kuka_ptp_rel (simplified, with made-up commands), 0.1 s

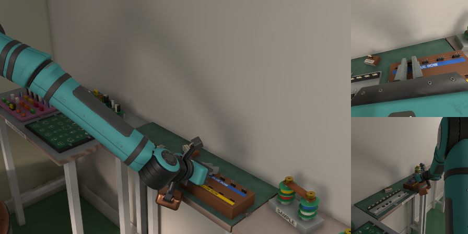R joints 10 29 98 87 50 62, 983 18 61, 60 68 -42, 75 -66 0, 14. Base. Camera 960 -1019 764, -7 88 -46, 100 8 1

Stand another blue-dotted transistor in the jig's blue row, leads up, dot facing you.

GRIP(9.7)
